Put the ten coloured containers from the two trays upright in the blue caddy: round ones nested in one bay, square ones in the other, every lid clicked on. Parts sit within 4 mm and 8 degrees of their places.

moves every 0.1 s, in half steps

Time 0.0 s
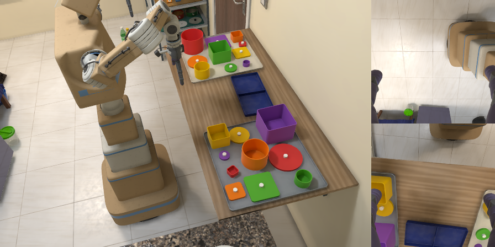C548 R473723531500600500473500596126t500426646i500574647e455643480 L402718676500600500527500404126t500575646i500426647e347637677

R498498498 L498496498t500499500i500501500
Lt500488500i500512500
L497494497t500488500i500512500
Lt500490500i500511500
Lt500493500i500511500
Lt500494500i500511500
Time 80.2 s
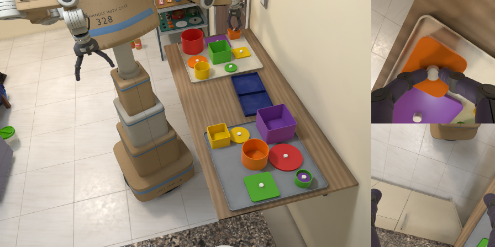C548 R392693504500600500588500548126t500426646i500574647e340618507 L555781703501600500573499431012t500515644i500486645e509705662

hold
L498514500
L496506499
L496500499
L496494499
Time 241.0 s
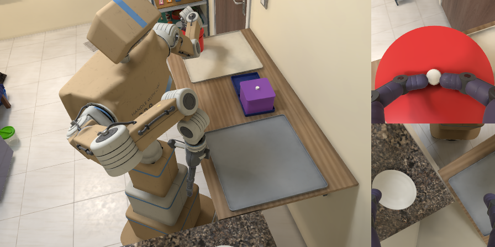C548 R493711388500600500539500592126t500426646i500574647e450636356 L488763679505580560600500492012t500515630i500487630e486728579

hold
hold
L497502495504500499500
L495508493509500498500
L495510493511500498500
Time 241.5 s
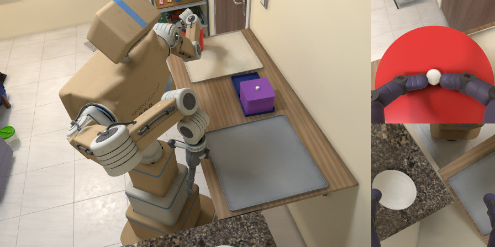C548 R493711388500600500539500592126t500426646i500574647e450636356 L487765678505577563600500492012t500515630i500487630e487729577

L497508495509500498500
L498504502
L499502504500500500500
L499504504494500501500
L498506502487500501500
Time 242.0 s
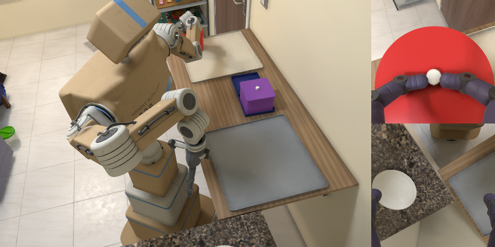C548 R493711388500600500539500592126t500426646i500574647e450636357 L488767678506577564600499492012t500515630i500487630e488730576

L496512501489500502500
L498520500
L498524498i500509495
L498532498t500494498i500510495
L498532498t500493497i500512494
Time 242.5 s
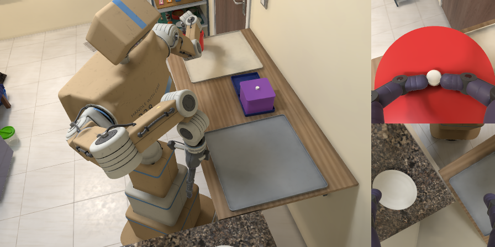C548 R493712387500600500539500592126t500426646i500574647e450636357 L488769679505579561600500492013t500516628i500487629e488728578

Lt500491497i500514494
Lt500490497i500515493
Lt500489496i500517492
hold
L498534498
L498538498
L498540498
L498540498
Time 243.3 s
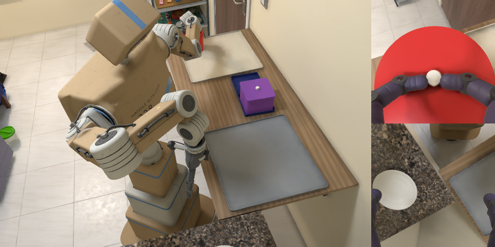C548 R493712386500600500539500592126t500426646i500574647e450636357 L488769679505579561600500492013t500516628i500487628e488728578

hold
hold
L498516498
L499492496
L504470491498502500500
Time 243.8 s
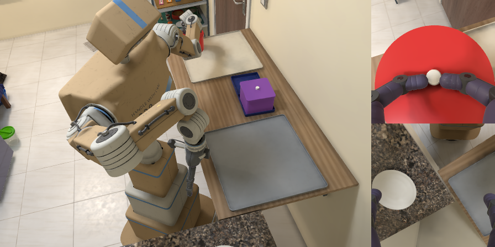C548 R493711388500600500539500592126t500426646i500574647e450636357 L488768678505580559600500492012t500515630i500487630e487728579

L510446482
L528436455502508500500t500489493i500517489
L545442428502514500500
L558460417500516498500
L562474415498518498500
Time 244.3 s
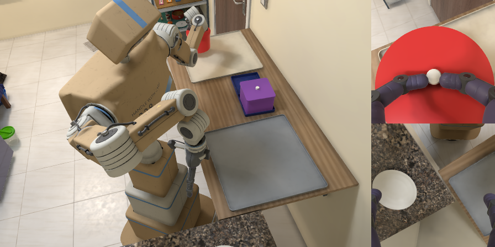C548 R493711387500600500539500592126t500426646i500574647e449637356 L499756663511579560598500482012t500515630i500487631e482734573

L562484417498520500500
L564490414498522500500
L563492412498524500500
L561494411498524498500e459510489
L563496412498524498500
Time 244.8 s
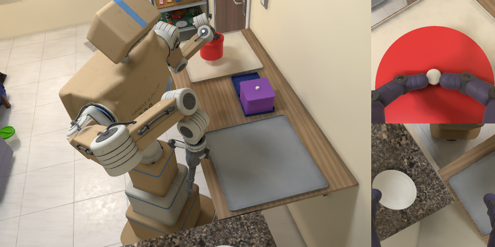C548 R493711388500600500539500592126t500426646i500574647e450636356 L517755640523580556593500462012t500515630i500487631e468738570

L562498414498526500500
L562498414498526500500
L562498414498528498500
L562498414498528498500
L563498412500530498500
